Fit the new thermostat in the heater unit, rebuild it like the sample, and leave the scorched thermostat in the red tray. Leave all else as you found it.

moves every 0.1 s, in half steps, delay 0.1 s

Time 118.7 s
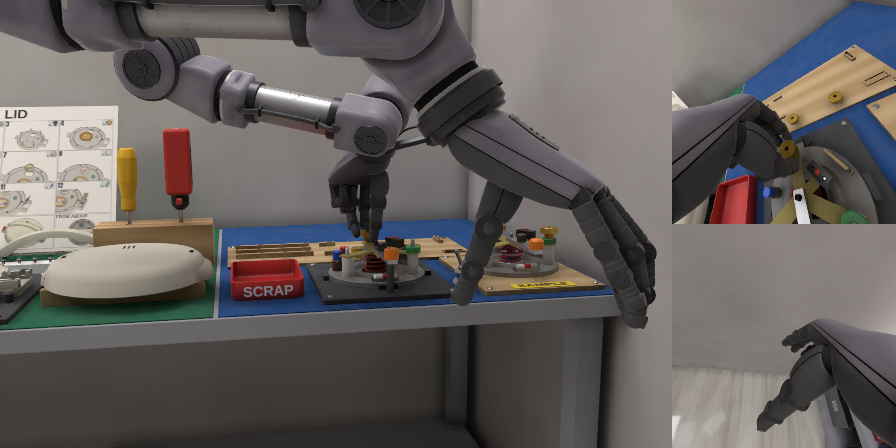C510 R541537375500600500595500470096t515488623i526605624m505606625r484606622l460602603e436475374 L514550517500600500516500401029t515477625i522432626m505433625r488457556l472460551e437487493

L500500500500612500500t500499500i500499500r500501505l500501504
L502498501501614498500t500498500m500499501r500501505l500501504
L502498501500612497500r500501505l500501505
L500498500498610499500t500499499m500499500r500501505l500501504
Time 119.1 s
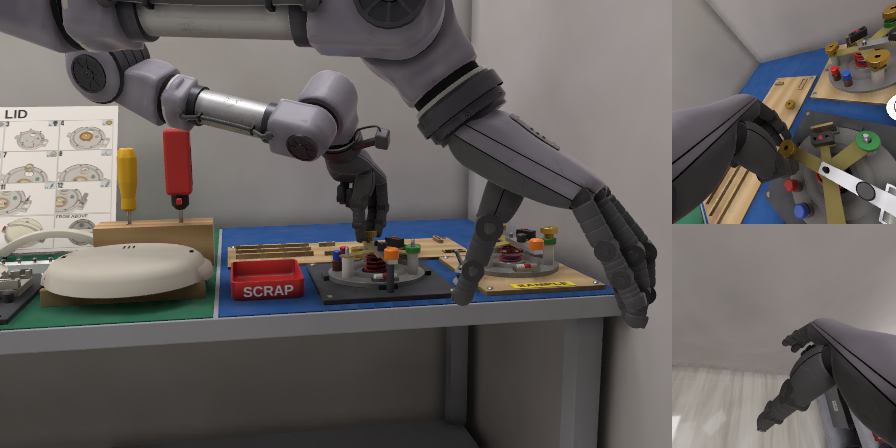C510 R540537375500600500595500470096t515488623i526605624m505606625r484606622l460602603e436475374 L514550517499600500438499421029t515476625i522431626m505432626r488458561l473461556e419485506

L500496500498612499500r500501504l500501504
L500496500500610497500r500501503
L500498500500602497500
L501496498498592499500
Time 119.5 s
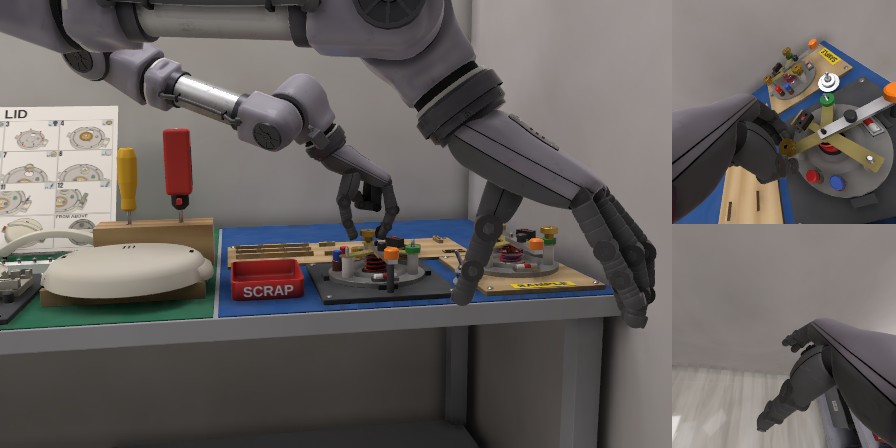C510 R540537375500600500595500470096t515488623i526605624m505606625r484606622l460602603e436475375 L514550518499600501401499489029t515475624i522431626m505432625r489460566l473462560e414475524

L503496500498586499500
L502498501498582499500
L500498500498580499500
L503498500498582499500
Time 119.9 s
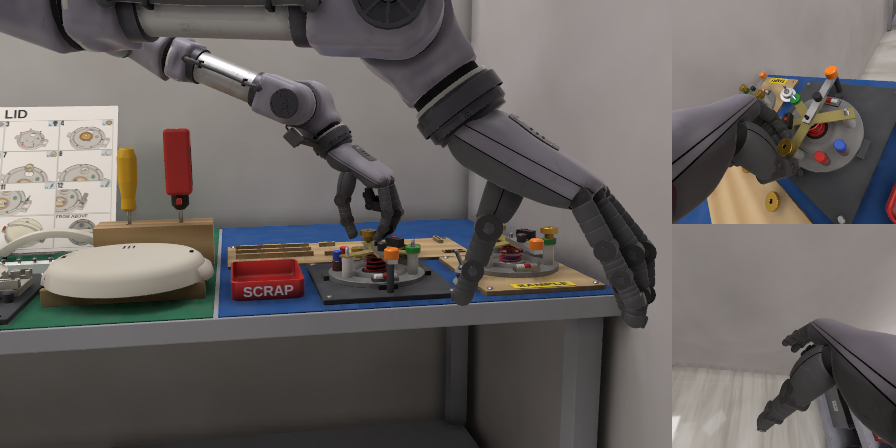C510 R540537375500600500595500470096t515488623i526605624m505606625r484606622l460602603e436475375 L514551517499600501413499549029t515475624i522431626m505432625r489460566l473462560e421465535

L503496500500582500500
L501496498500584500500
L501496498499594502500
L503496500497604500500
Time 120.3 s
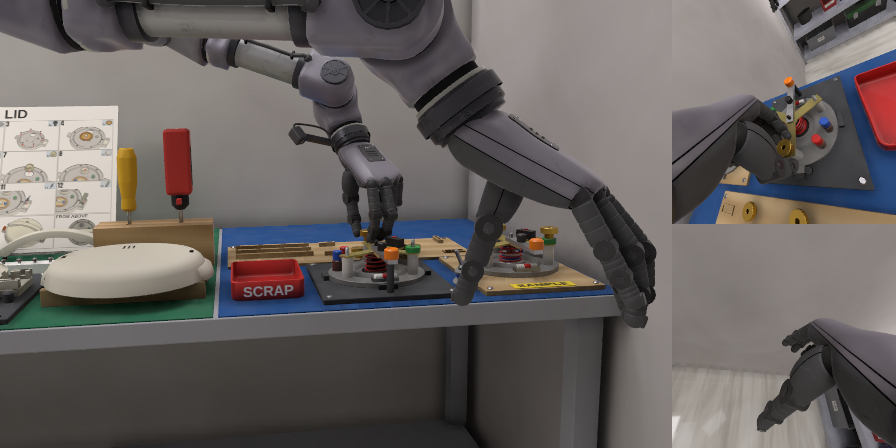C510 R540537375500600500595500470096t515488623i526605624m505606625r484606622l460602603e436475375 L514550518500600501459499591029t515475624i522431626m505431625r489460566l473462560e436464534

L504498498497610500500
L501498498500612500500
L501498498502612501500
L500500500502610501500
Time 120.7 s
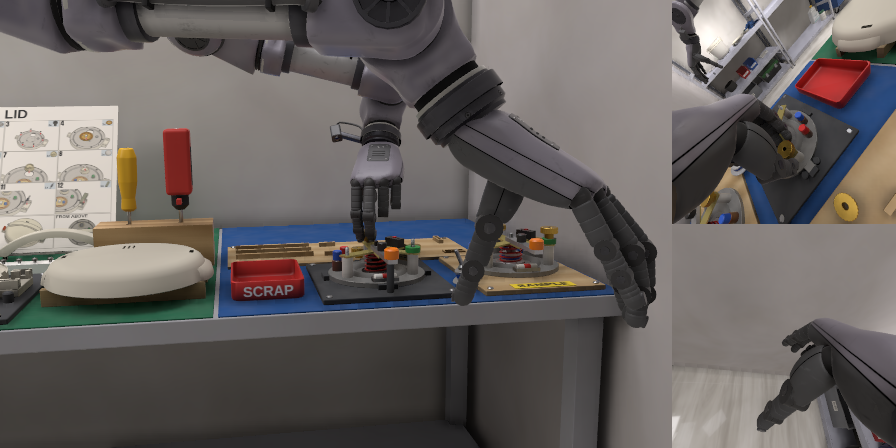C510 R541537375500600500595500470096t515488623i526605624m505606625r484606622l460602603e436475375 L514550518501600500539499592029t515475624i522431626m505431625r489460566l473462560e457469518

L502498497500612503500
L501498498503608502500
L501496498503570502500
hold
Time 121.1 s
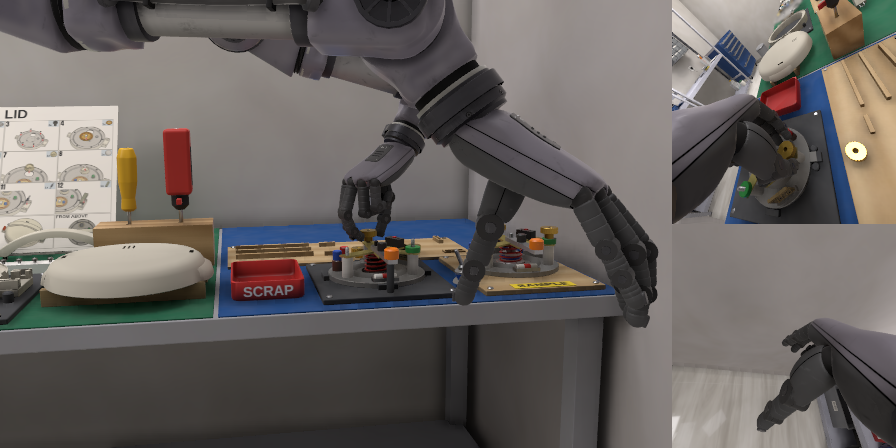C510 R541537374500600500595500470096t515488623i526605624m505606625r484606622l460602603e436475375 L514550517500600499589500545029t515475624i522431626m505431625r489460566l473462560e470469502

L500500503502506501500
hold
L501500498
Li500503499m500501500
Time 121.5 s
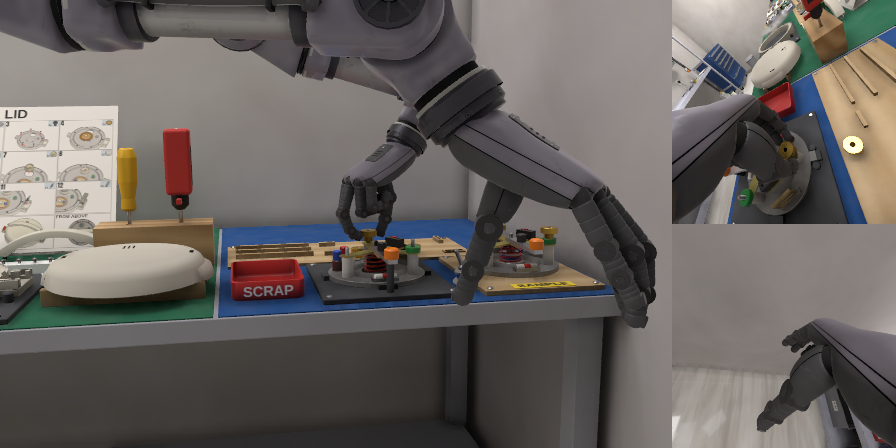C510 R541537375500600500595500470096t515488623i526605624m505606625r484606622l460602603e436475375 L514550517500600500590500543029t515475624i522431626m505431625r489460566l473462560e470469501

Lt500496500i499506499m500504500
Li500505500m500505500
L500500500500498500500i500503500m500505500
Lt500501500i500504500m500505500
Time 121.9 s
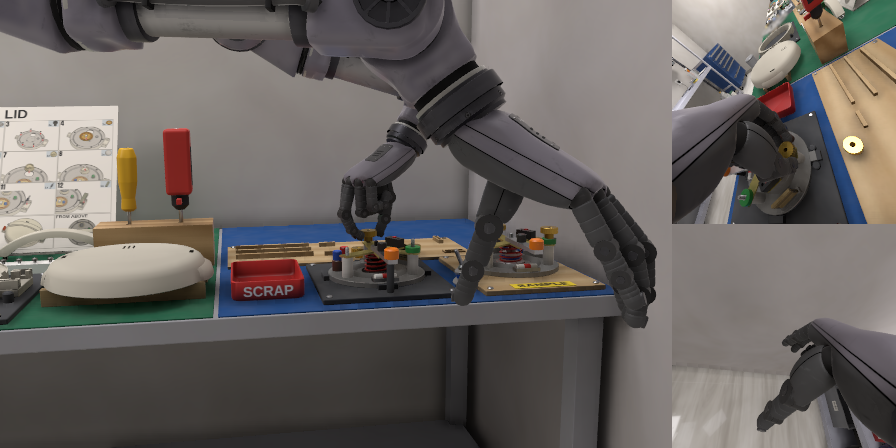C510 R541537375500600500595500470096t515488623i526605624m505606625r484606622l460602603e436475375 L514550517500600500590500544022t515473624i522436625m505436625r489460566l473462560e470469501

L500500500500498500500i500500501m500505500
L500500500501496498500t500496499i500501499m500501499
L500500500501490498500t501490498i500503499m500502499r500500498l500500498
L500500500500480500500t501488497i500505498m500504497r500500497
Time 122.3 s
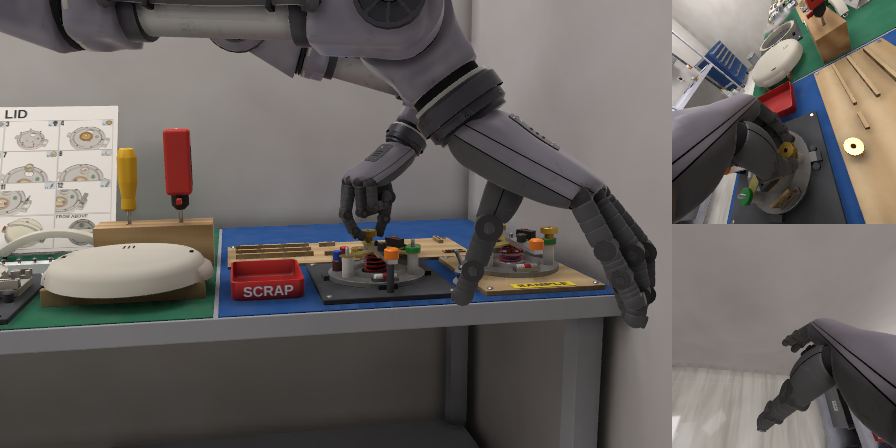C510 R540537375500600500595500470096t515488623i526605624m505606625r484606622l460602603e436475375 L514550517500600500588499547021t515473624i522437625m505437625r489460565l473462559e469469502

L500500500500446500500t501492498i500504499m500504498r500500497l500500497
L500502500500410500500t501492498m500505498r500500497
L500500503498396499500t501491499i500505499r500500497l500500498
L500500503498392499500t501490498m500506498r500500497l500500498
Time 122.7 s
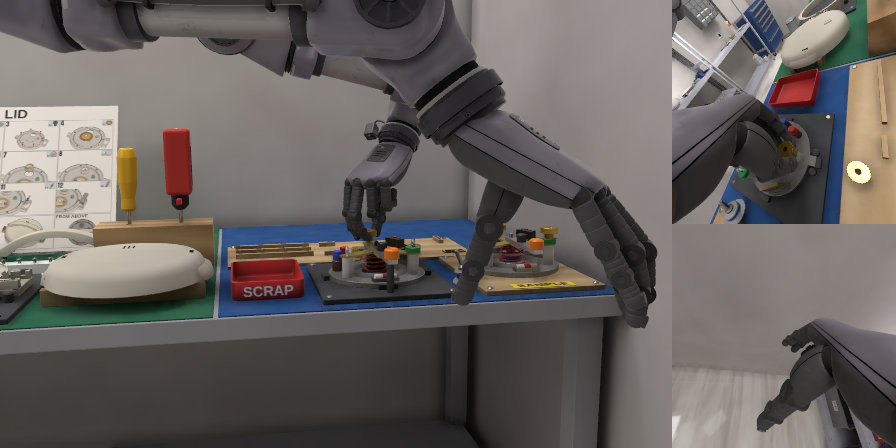C510 R541537375500600500595500470096t515488623i526605624m505606625r484606622l460602603e436475374 L514550517500600501549499587019t515472624i522437625m505437625r489460561l473462556e460469514

L499500502498390499500t501489497i499506498r500499497l500500498
L499500502498388499500t502489497i499507498r500499497l500500498
L499500502498390499500l500499498
L498502503500390497500m500507497r500499498l500499498
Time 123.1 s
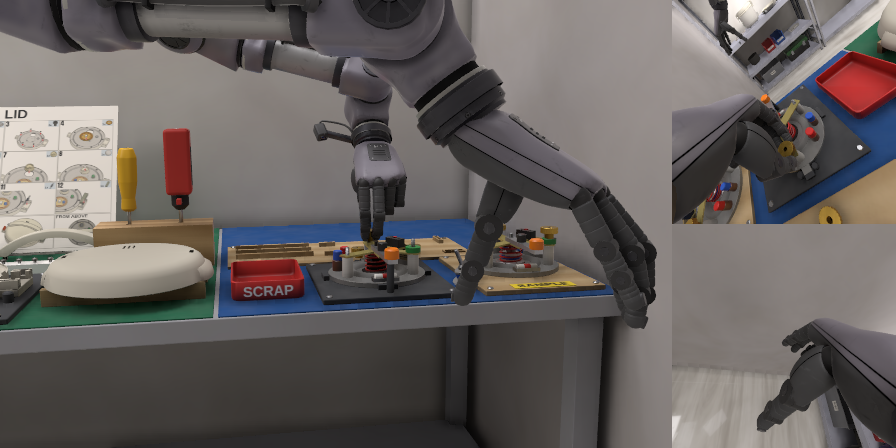C510 R541537374500600500595500470096t515488623i526605624m505606625r484606622l460602603e436475374 L514550517499600501469499595019t515471624i522437625m505437625r488459558l473462554e439465532

L496502502500400497500
L496500502500414497500
L496500502500420497500r500499499l500499499
L497502500500422497500
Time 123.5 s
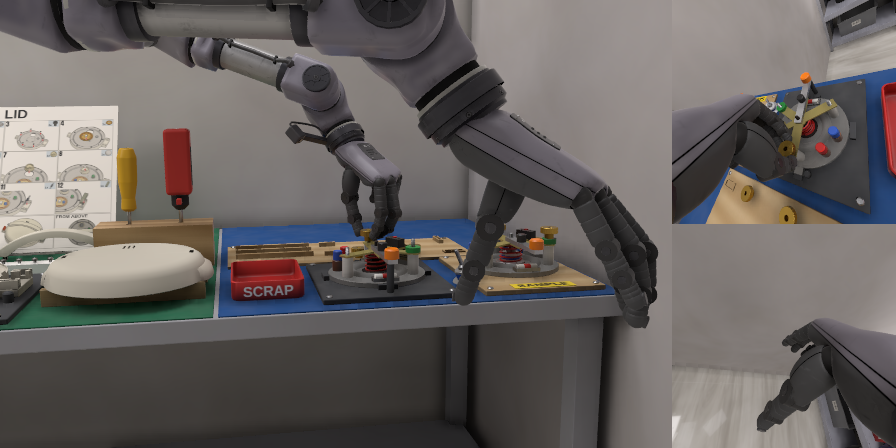C510 R541537374500600500595500470096t515488623i526605624m505606625r484606622l460602603e436475374 L514550517499600500416499554019t515471624i522436625m505437625r488458556l473461552e423464536

L497500500501424498500
L497500500501420498500
L497500500501416498500
L497500500501410498500
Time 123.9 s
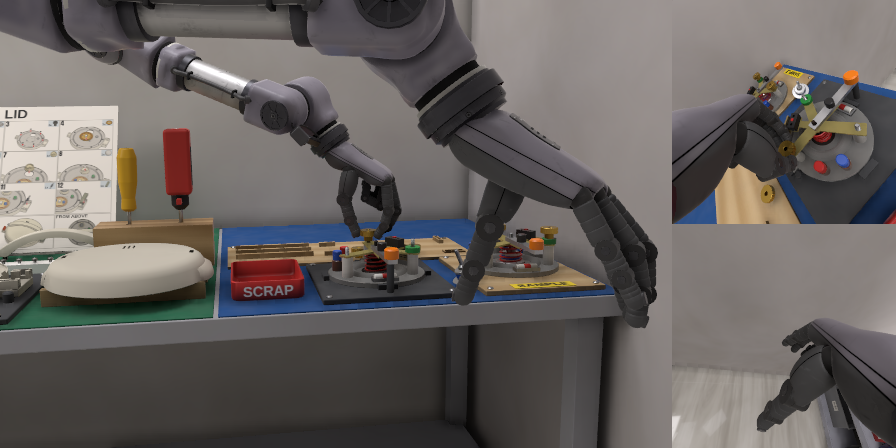C510 R541537375500600500595500470096t515488623i526605624m505606625r484606622l460602603e436475375 L514550517499600499400499498019t515471624i522436625m505437625r488457556l472461551e414473527

L499500502503400500500
L499500502503394500500
L497500500503388500500
L499500502503388500500
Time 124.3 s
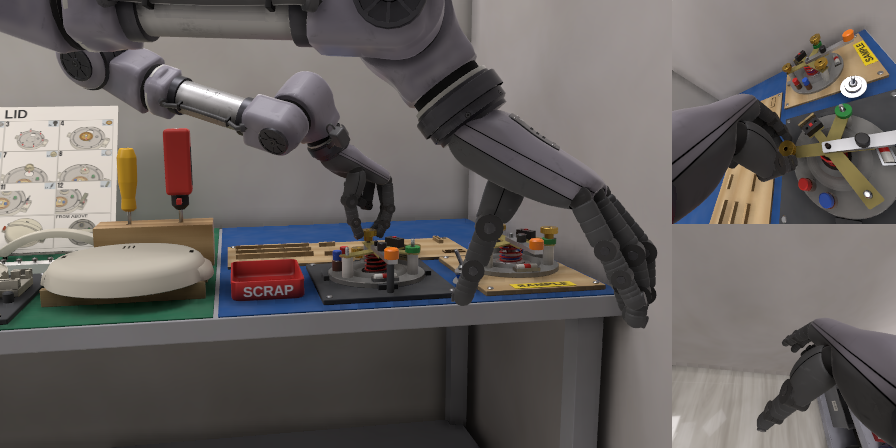C510 R541537374500600500595500470096t515488623i526605624m505606625r484606622l460602603e436475375 L514550517500600499430499428019t516471624i522436625m505437625r488457556l472461551e417483510

L499500502502390501500
L497500500502390501500
L497500500502388504500t500489497m500505498l500499499
L498500499500390503500
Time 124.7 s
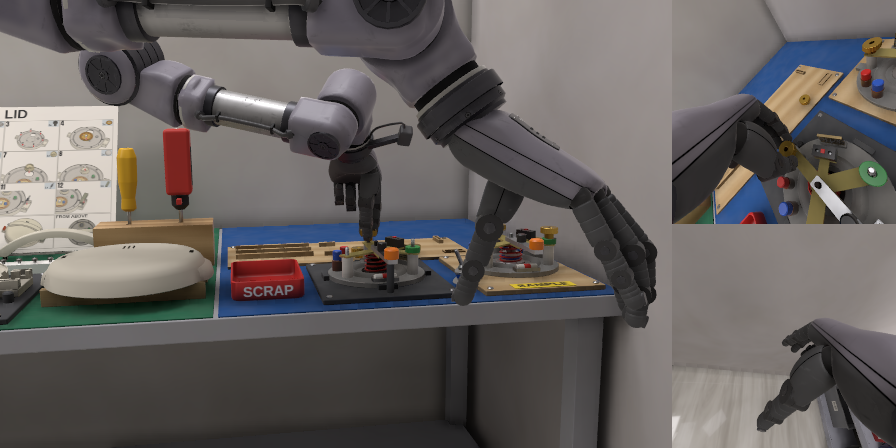C510 R541537374500600500595500470096t515488623i526605624m505606625r484606622l460602603e436475375 L514550517501600499506499400019t516471624i522437625m505438625r488457556l472460551e434487495

L498500499500390503500
L497500500500392503500
L497500500502392501500
L498500499500396500500
